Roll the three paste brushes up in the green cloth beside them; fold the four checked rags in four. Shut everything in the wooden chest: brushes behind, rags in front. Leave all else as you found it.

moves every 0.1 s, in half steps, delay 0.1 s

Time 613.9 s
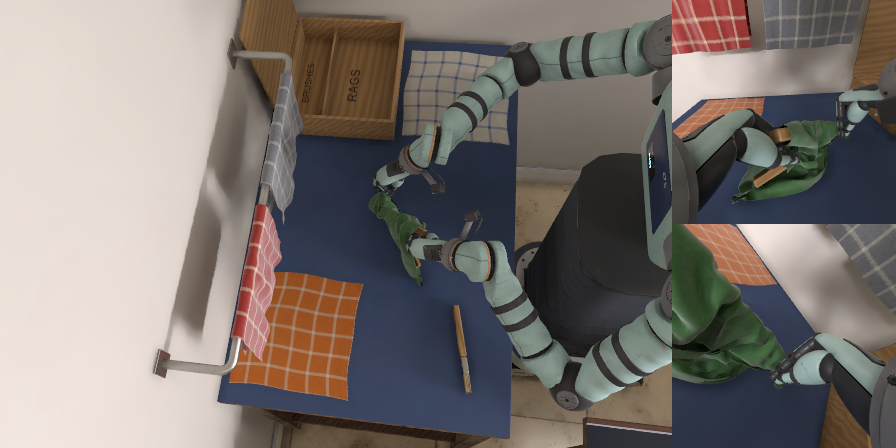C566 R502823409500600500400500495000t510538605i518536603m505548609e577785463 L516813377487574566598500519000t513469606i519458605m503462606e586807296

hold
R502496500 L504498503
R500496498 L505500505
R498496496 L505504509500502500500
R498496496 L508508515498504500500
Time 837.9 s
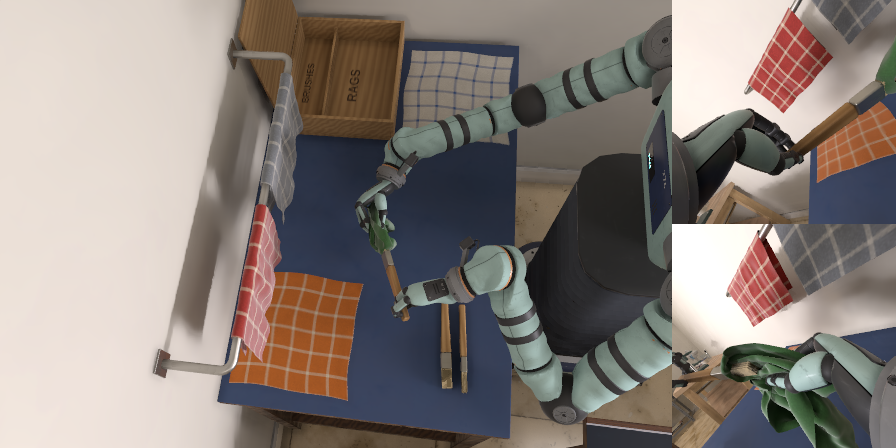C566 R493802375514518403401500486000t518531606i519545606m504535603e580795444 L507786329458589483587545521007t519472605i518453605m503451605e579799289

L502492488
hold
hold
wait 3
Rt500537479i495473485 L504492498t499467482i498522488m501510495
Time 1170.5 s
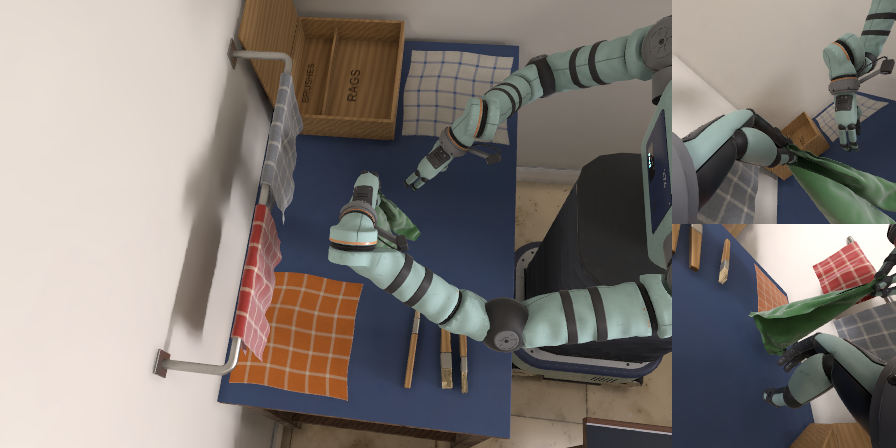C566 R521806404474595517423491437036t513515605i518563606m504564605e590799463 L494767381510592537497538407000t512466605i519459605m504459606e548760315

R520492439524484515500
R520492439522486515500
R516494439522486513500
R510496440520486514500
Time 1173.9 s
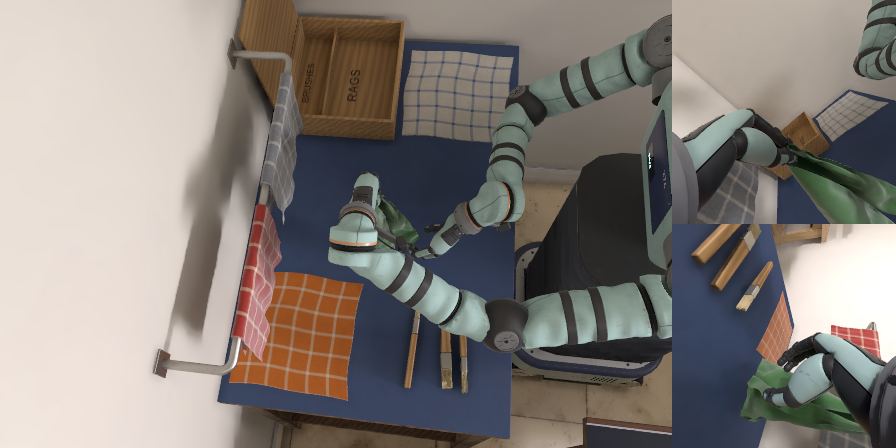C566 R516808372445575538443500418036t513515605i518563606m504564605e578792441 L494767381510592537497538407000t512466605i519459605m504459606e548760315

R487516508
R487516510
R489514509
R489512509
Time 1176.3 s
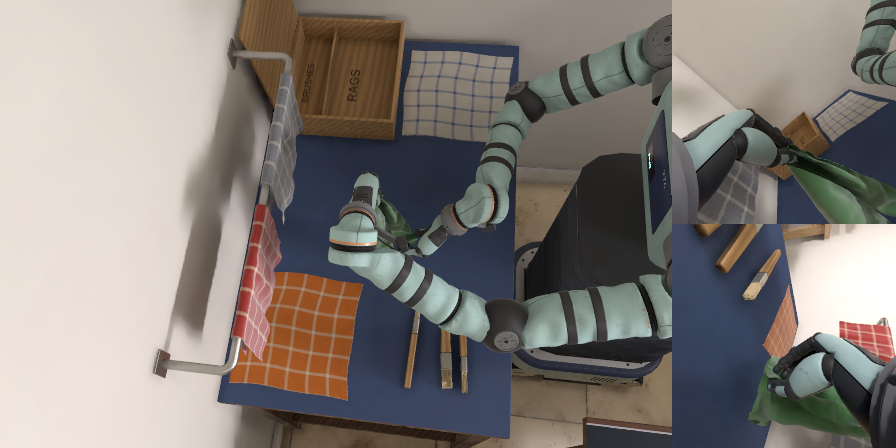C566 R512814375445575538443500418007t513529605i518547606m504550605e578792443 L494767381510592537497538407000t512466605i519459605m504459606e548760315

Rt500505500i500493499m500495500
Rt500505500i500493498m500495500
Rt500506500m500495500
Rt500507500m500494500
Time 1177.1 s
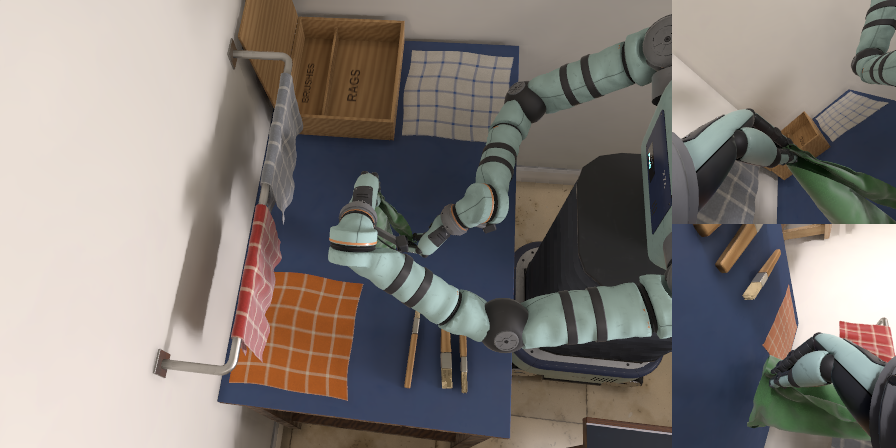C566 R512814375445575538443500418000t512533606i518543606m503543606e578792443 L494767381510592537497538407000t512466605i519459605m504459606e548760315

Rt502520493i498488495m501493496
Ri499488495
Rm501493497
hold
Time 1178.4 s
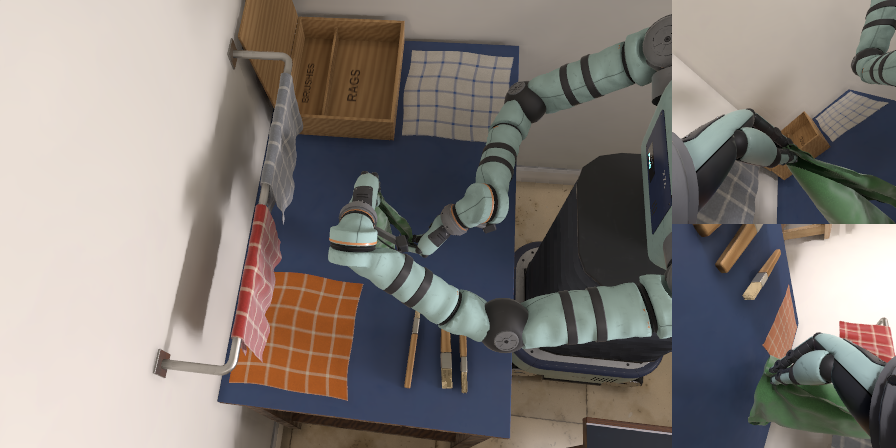C566 R512814375445575538443500418000t512537605i521542605m502540606e578792443 L494767381510592537497538407000t512466605i519459605m504459606e548760315

Rt502517494
hold
hold
hold
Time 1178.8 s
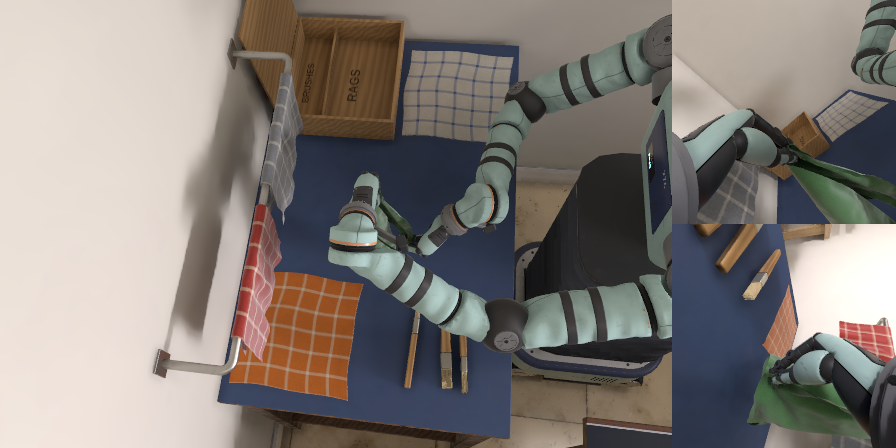C566 R512814375445575538443500418000t512537605i521542605m502540606e578792443 L494767381510592537497538407000t512466605i519459605m504459606e548760315

hold
hold
hold
hold
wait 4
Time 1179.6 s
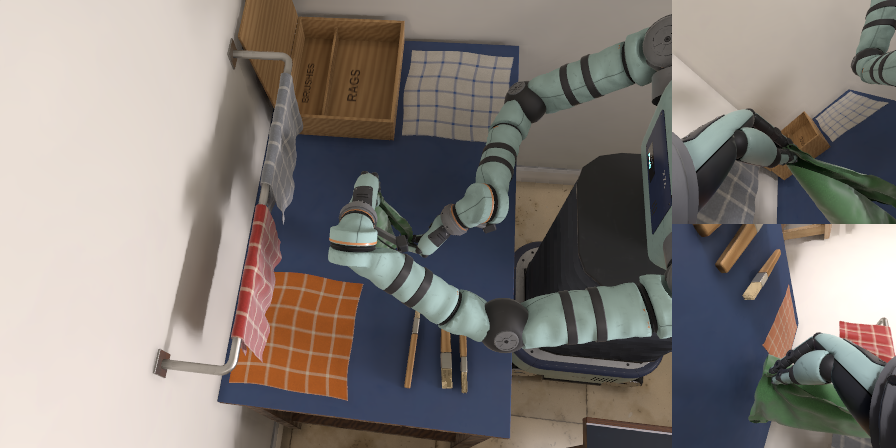C566 R512814375445575538443500418000t512537605i521542605m502540606e578792443 L494767381510592537497538407000t512466605i519459605m504459606e548760315

hold
hold
hold
hold
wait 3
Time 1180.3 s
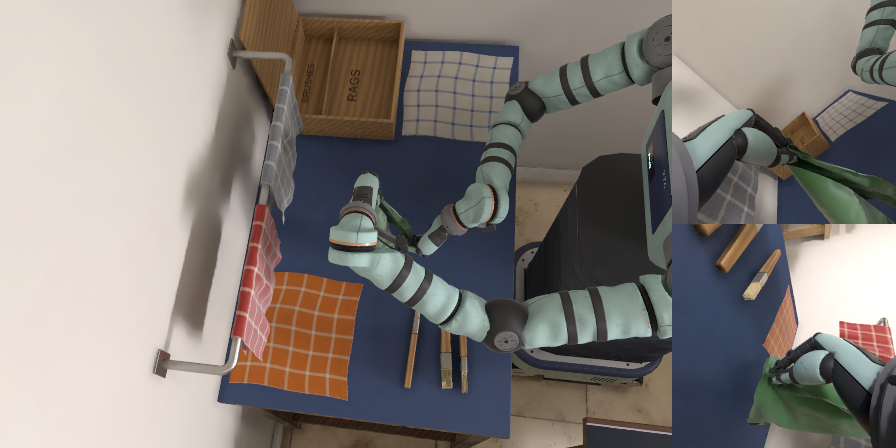C566 R512814375445575538443500418000t512537605i521542605m502540606e578792443 L494767381510592537497538407000t512466605i519459605m504459606e548760315

hold
hold
hold
hold
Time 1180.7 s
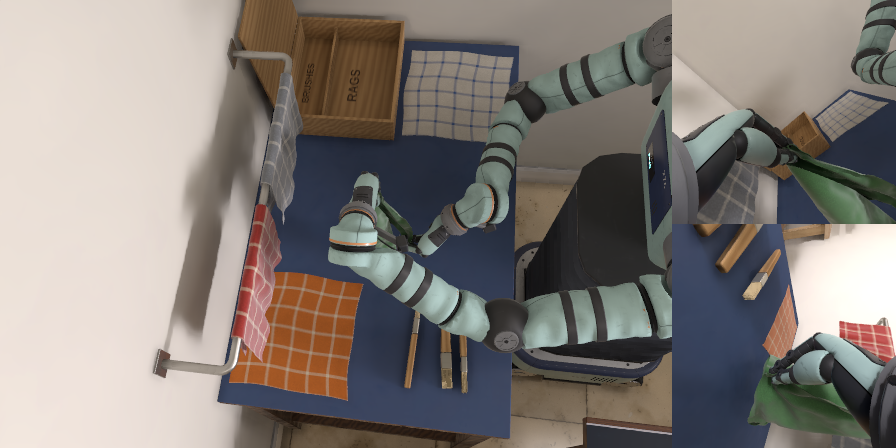C566 R512814375445575538443500418000t512537605i521542605m502540606e578792443 L494767381510592537497538407000t512466605i519459605m504459606e548760315

hold
hold
hold
R501494508500500498500t502518494i495488495m502494497 L504498499t502482494i497510496
R500492518498498496500t502519493 L503498496500498500500t503481493i497511495m500507497
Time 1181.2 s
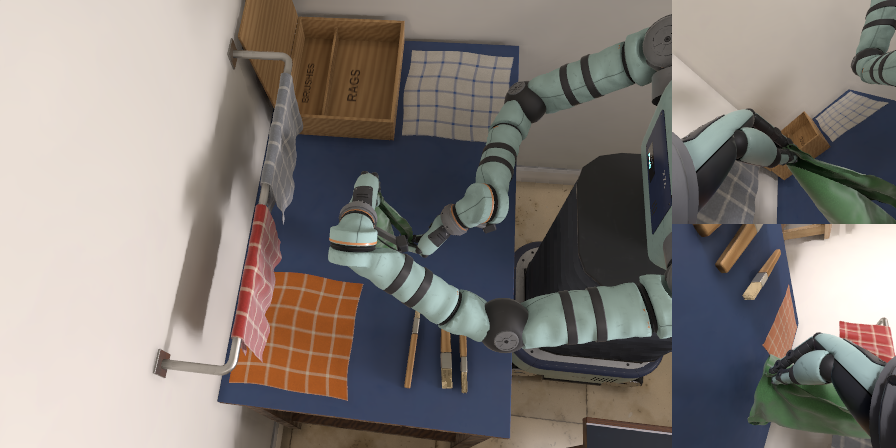C566 R511814375446575538443500418000t512537605i521542605m503540606e578792444 L494767381510592537497538407000t511466605i518459605m504459606e548760315

R500488530495498495500i495487494m501493496 L503498492498494500500
R499484540495498493500t502520492 L503498490498492500500m500507496
R498484547493496491500 L502498488498490500500
R496482551493496489500 L502498488498490500500t503481493
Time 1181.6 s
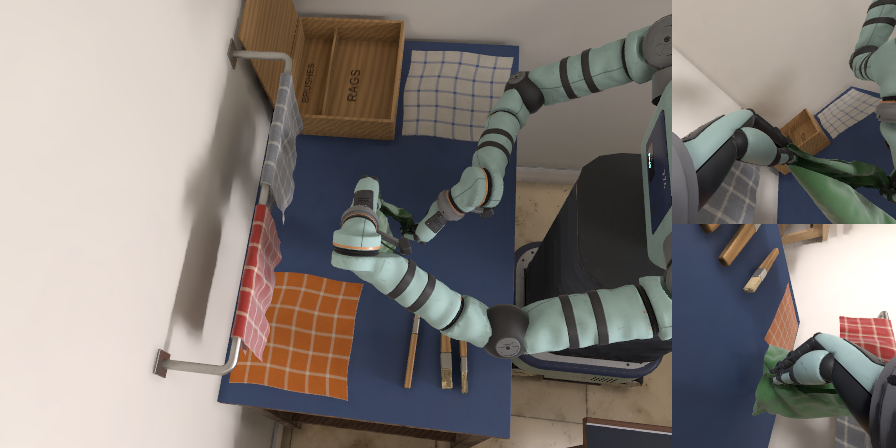C566 R511811383449579534445500417000t511537605i518542606m502540606e578791452 L494767379508593536502536407000t512466605i519459605m504458606e549762312

R496482551492496487500 L500500488498490500500
R496482551492496487500 L500500486498490500500
R496480551493498489500 L502498486498490498500
R496480551493498489500 L502500488498490498500
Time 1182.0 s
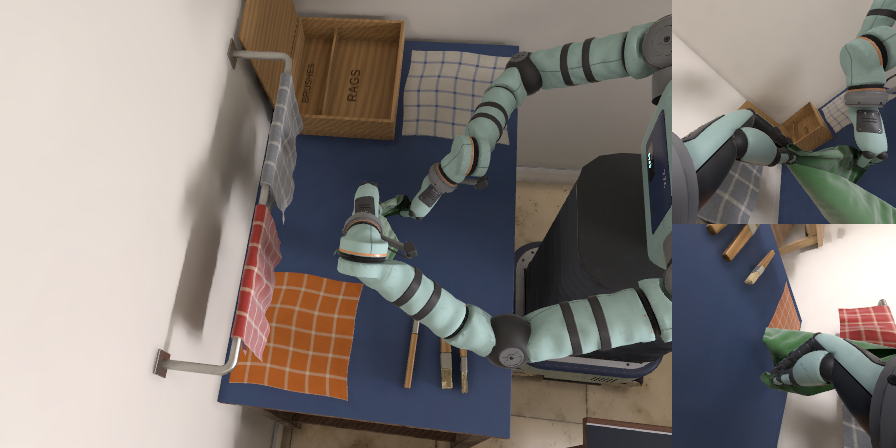C566 R510808394456586527447500415000t511537605i518542606m502540606e579788462 L494768375505593535510535407000t512465605i519459605m504458606e550764308

R494476547492498487500 L502500488498490500500
R491470543492498485500 L502498488500488498500
R491464539490498485500 L500498488499486496500
R488462536490500483500t504519493 L500498488498486498500
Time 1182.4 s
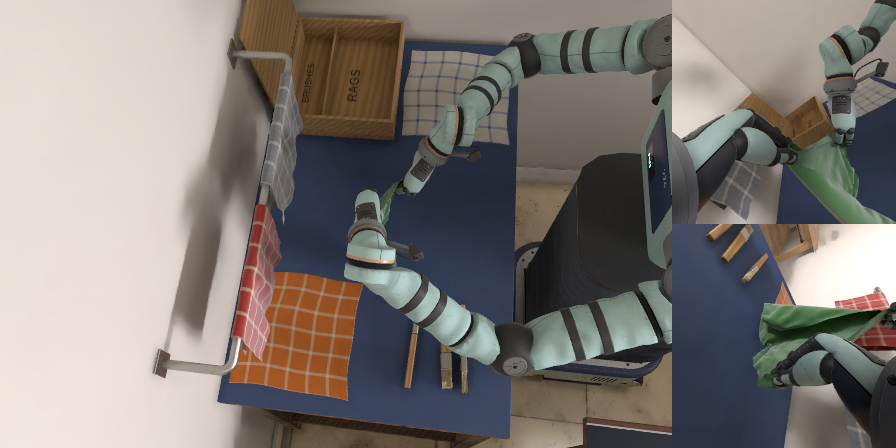C566 R508802404465591521449500414000t511538605i518542606m502541606e578782469 L493768373504594535519534408000t512465605i519459605m504458606e552767305

R488462536490500483500 L503500490498486498500
R488462536490500483500i498486494 L503498490499486496500
R486460536490502483500 L501496490499486496500
R486460536492502483500 L500498488499484496500m500508496e504512498
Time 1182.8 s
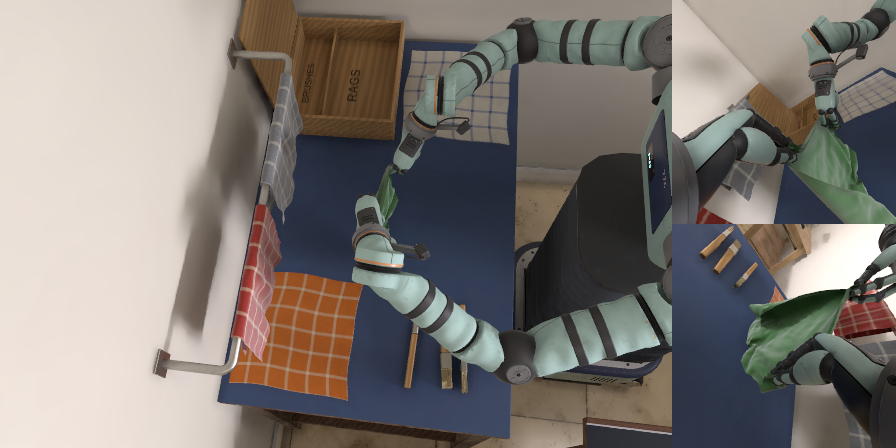C566 R505794411477596513449500414000t511537605i519542605m501541606e576775473 L493769371502594534530532410000t512464605i519458606m504458606e553769303

R488458534490502483500 L500498488498484496500
R488458530490504483500 L501496490498484496500
R487456524490506483500 L501494490498484496500
R488454520490506485500 L503494490498482496500i496516493
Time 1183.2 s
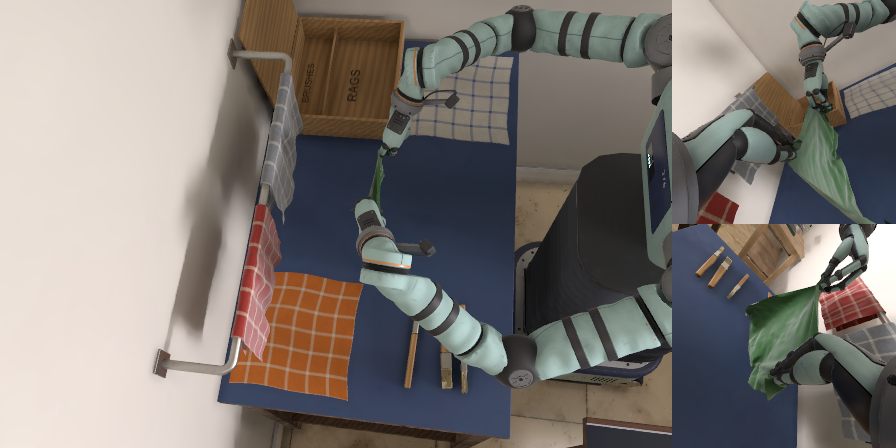C566 R503784416490599506448500415000t511538605i519541605m501543606e573767473 L493770369501594533542530414000t514461604i521454607m503460606e554771301

R488452518490506485500 L501494492498482496500
R488452516490508483500 L501494492498482496500
R488454514492508485500 L501494492498482498500i498521492
R490456513492508487500 L501496492498484498500
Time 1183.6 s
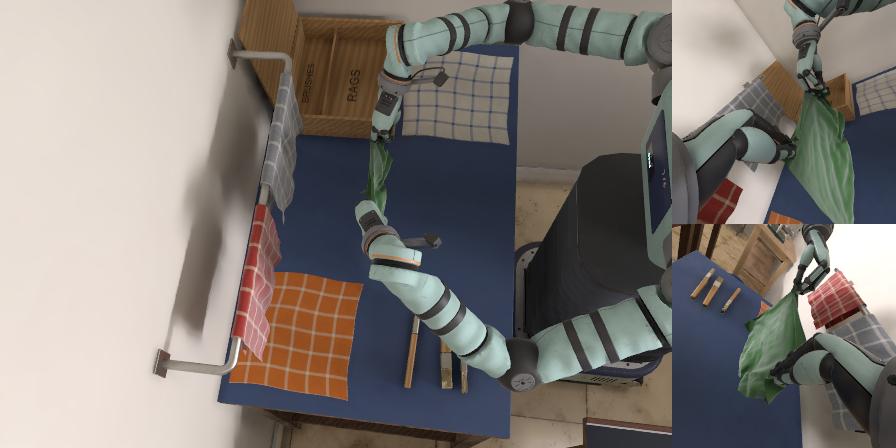C566 R500774417502600499446500416000t510538605i519541605m501544607e569758471 L493769369499595532554528421000t514460604i518450607m503460605e555773300

R494466513493508491500 L501496492498488498500
R495478511497506494500 L501496492498492498500
R497490508499504496500 L501496494
R501496508
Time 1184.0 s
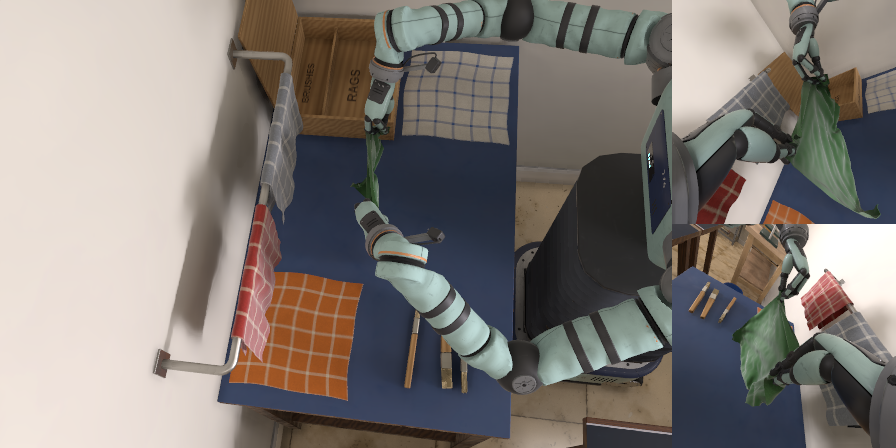C566 R499769418507600495444500417000t510538605i519541605m501544607e568754469 L493769368498595531559526424000t515458604i521450608m503464604e555773300

hold
hold
hold
hold
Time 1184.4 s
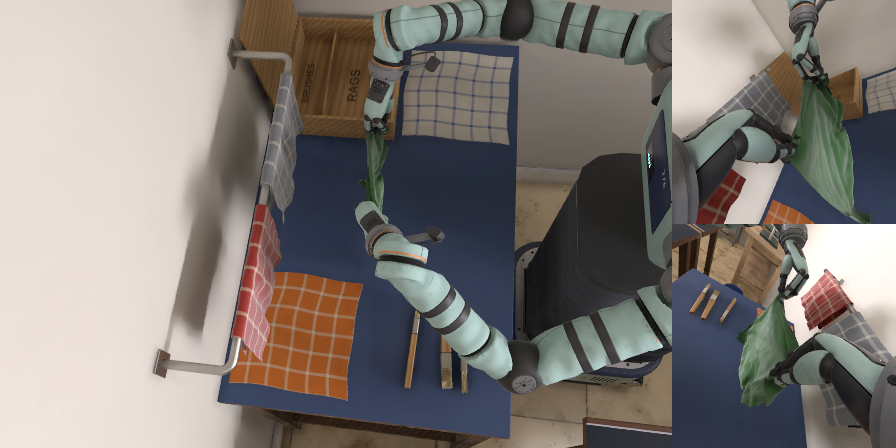C566 R499769418508600495444500417000t510538605i519541605m501544607e568754469 L493769369498595531559526424000t515458604i521450608m503464604e555773300

hold
hold
hold
hold
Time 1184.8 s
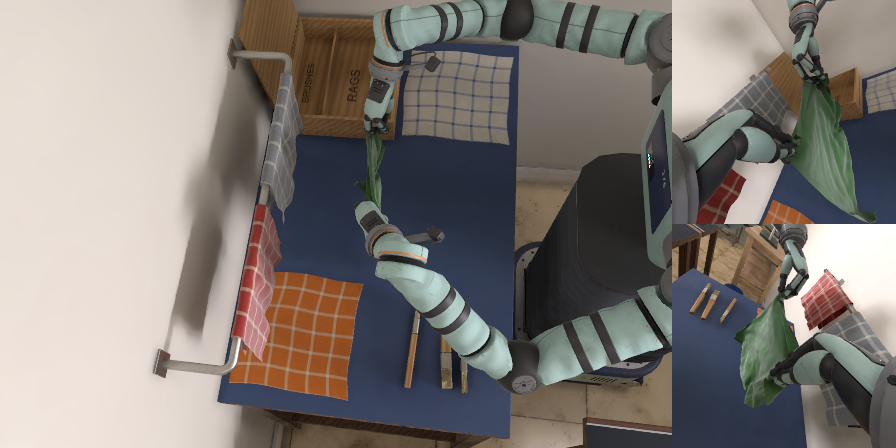C566 R499769418508600495444500417000t510538605i519541605m501544607e568754470 L493769368498595531559526424000t515458604i521450608m503464604e555773300

hold
hold
hold
hold
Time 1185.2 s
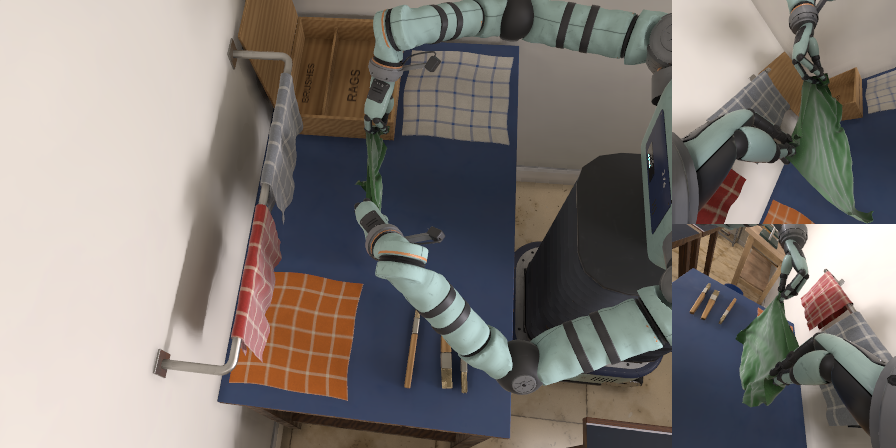C566 R499769418508600495444500417000t510538605i519541605m501544607e568754470 L493769369498595531559526424000t515458604i521450608m503464604e555773300

hold
hold
hold
hold
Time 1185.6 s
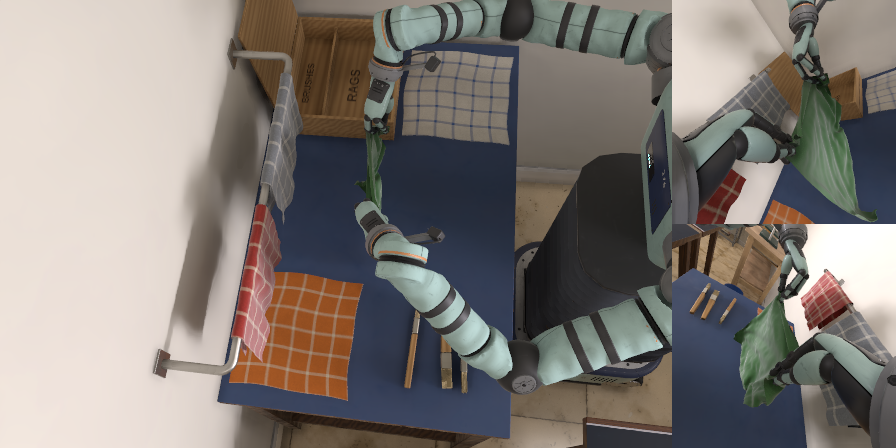C566 R499769418508600495444500417000t510538605i519541605m501544607e568754470 L493769369498595531559526424000t515458604i521450608m503464604e555773300

hold
hold
hold
hold
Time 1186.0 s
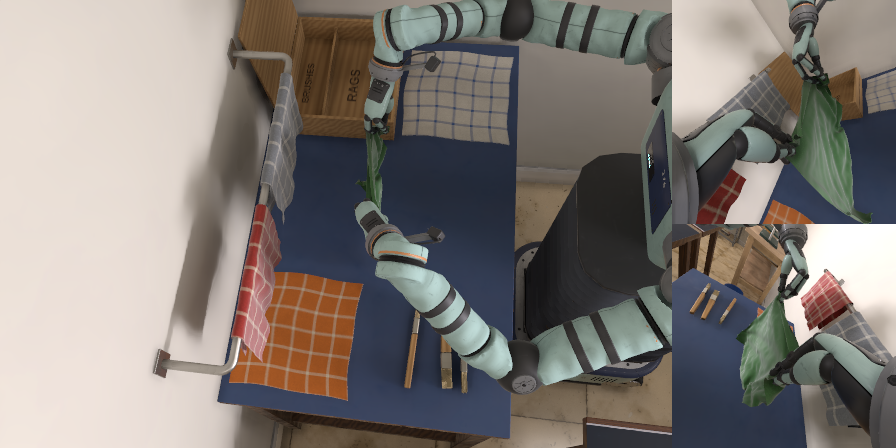C566 R499769418508600495444500417000t510538605i519541605m501544607e568754470 L493769369498595531559526424000t515458604i521450608m503464604e555773300

R495500507501508504500 L496496497498502500500
R489500507499512506500 L490496497496506502500
R481498507499516510500 L480494501497512506500
R472498506498522514500 L472494504495518507500
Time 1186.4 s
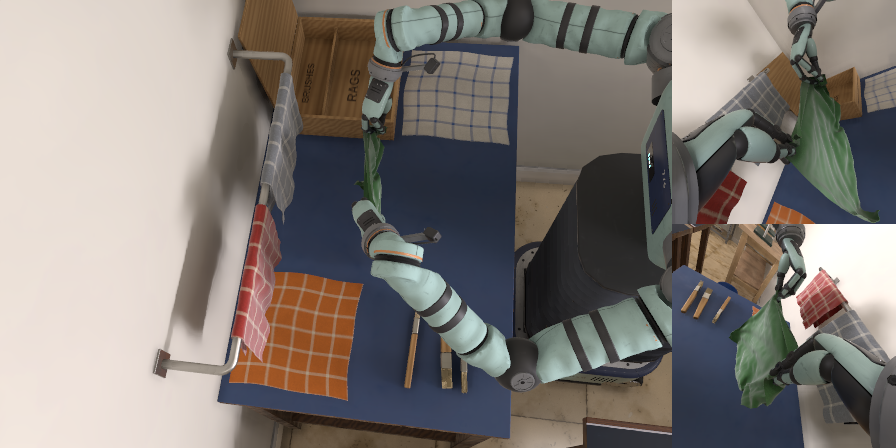C566 R495768418501600493438495422000t510538605i519541605m501544607e568755470 L489769369498595530553527419000t515458604i521450608m503464604e554771301

R466498504496524515500 L467496506495520507500
R462500505496522515500 L463498507495518509500
R458504505498518512500 L459500507497514506500
R458508505499512508500 L456504506497508504500
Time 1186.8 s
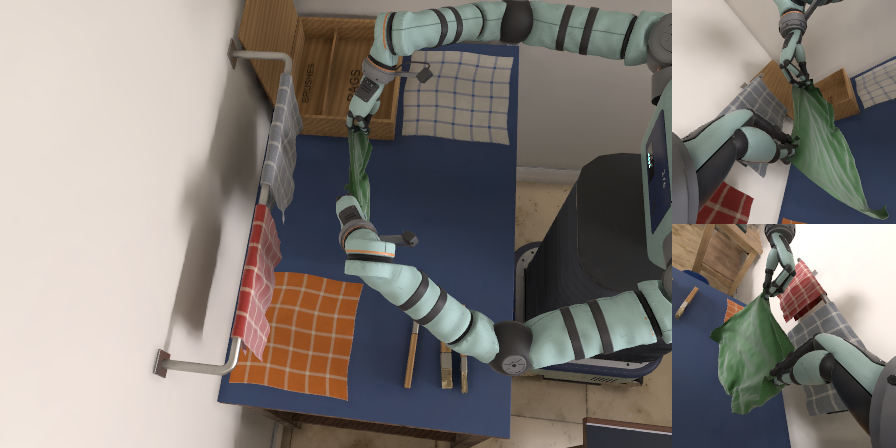C566 R487769418492599490429487431000t510538605i519541605m501543607e567756468 L481769371498596528542526413000t515458604i521451607m503464604e550763308

R463512507 L462510505
R471518506 L472516504
R492522503 L494522499
R516526500 L516524496
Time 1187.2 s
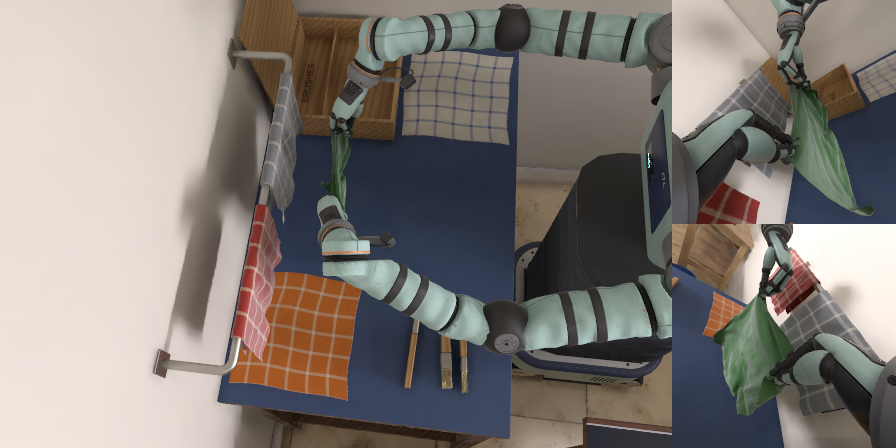C566 R481773419491599490428486432000t510538605i519541605m501543607e566756464 L475773372498596527541526413000t515458604i520451607m503464603e548760313

R534530498 L533528494
R544532496 L545530492
R548536496 L549534492
R548538496 L549536492
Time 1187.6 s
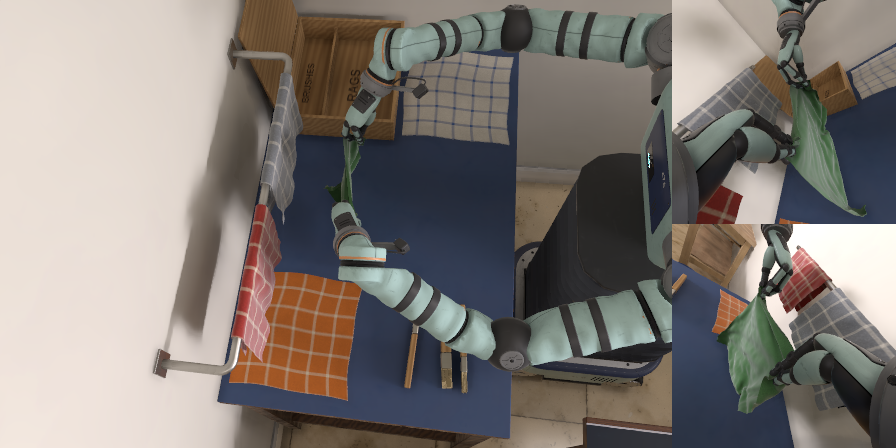C566 R489780418490599490428486432000t510538605i519541605m501543607e571764471 L483780371496596527541526413000t515458604i520451607m503464603e553770306

R550540496 L549538492e527552478
R550544496 L549542492
R550544496 L551542491
R552544495 L551542491
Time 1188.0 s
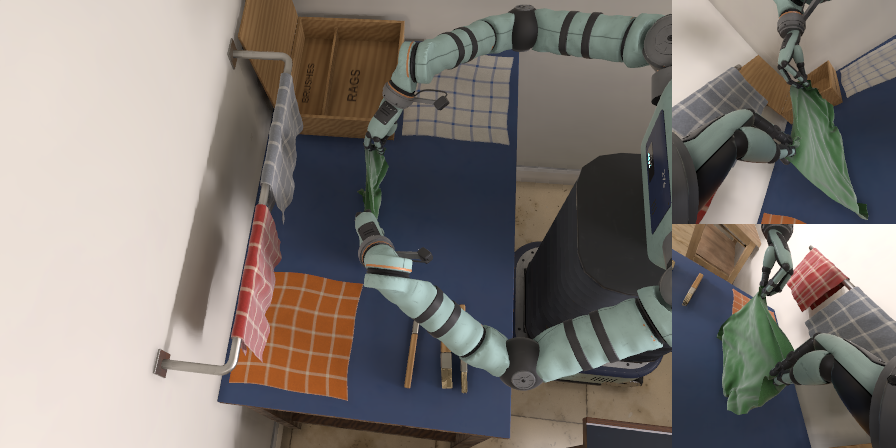C566 R499789417490599490428486432000t510538605i519541605m501543607e577772477 L494790370496596527541526413000t515458604i520451607m503464603e559782300

R552544495 L551542491
R550544496 L551544491
R550544496 L549544492
R550544496 L549542492
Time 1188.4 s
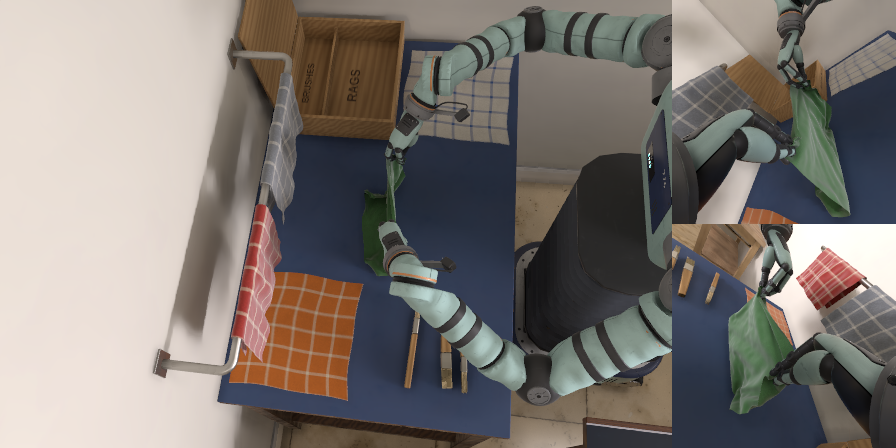C566 R510799415490599490428486432000t510538605i519541605m501543607e585780481 L504800368496596527541526413000t515458604i520451607m503464603e568791295

R550544496 L551544491
R550544496 L549544492
R552544495 L549544492
R550544494 L551544491
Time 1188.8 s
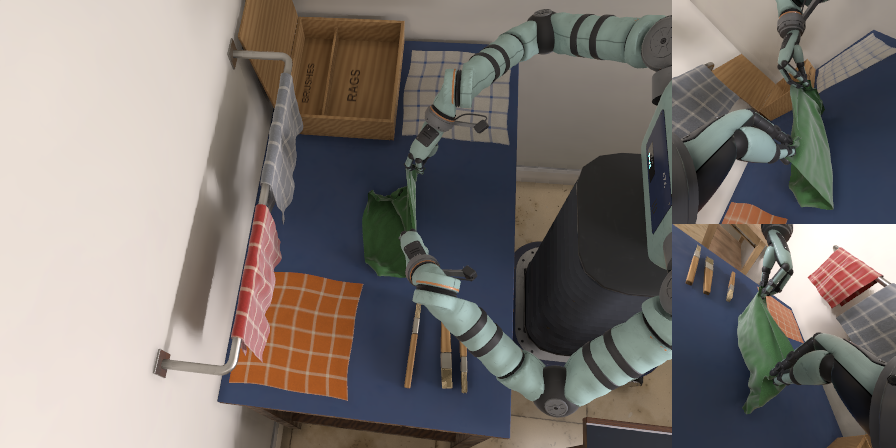C566 R521809414490599490428486432000t510538605i519541605m501543607e593786484 L515810367497596527541526413000t515458604i520451607m503464603e577799291

R550546494 L549544492
R550544496 L549544492
R550542496 L549542492
R548542496 L547540492
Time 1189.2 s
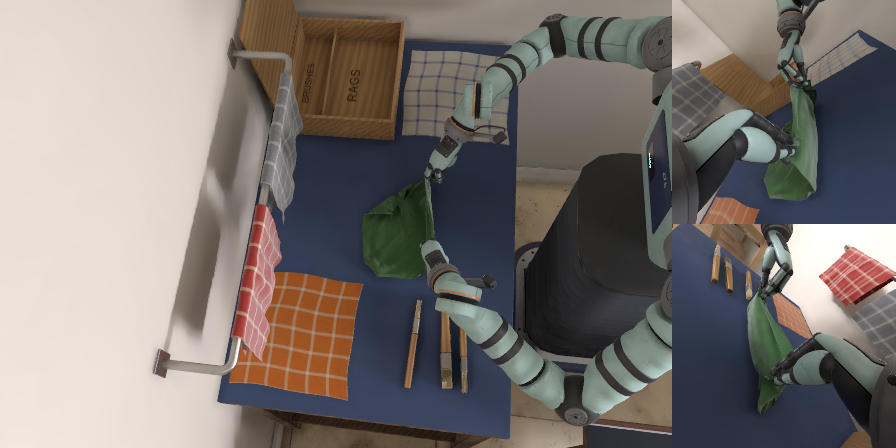C566 R531819413490599490428486432000t510538605i519541605m501543607e601793486 L526819366497596527541526413000t515458604i520451607m503464603e588805288

R546538496 L543538492
R542534495 L541534493
R538530495e538526495 L539530493
R536526497 L537528493
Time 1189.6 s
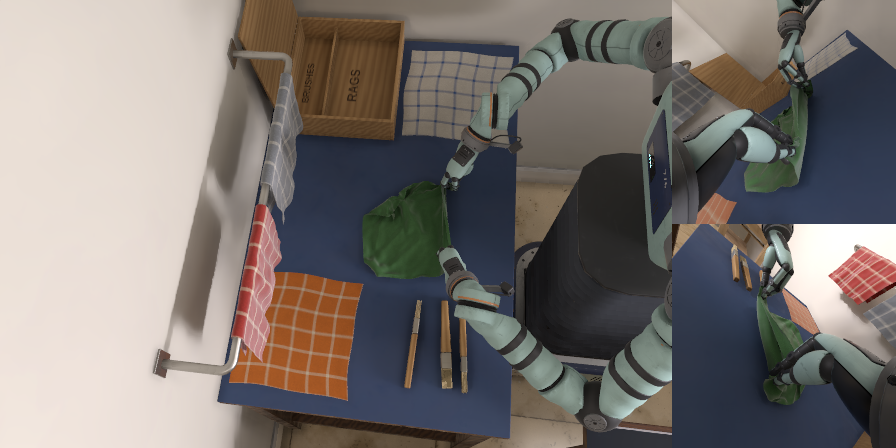C566 R540827412490599490428486432000t510538605i519541605m501543607e609798486 L534827365497596527541526413000t515458604i520451607m503464603e598809286

R534524498 L533526494
R530522498 L532524496
R524516499 L524516497
R516510498 L516510496
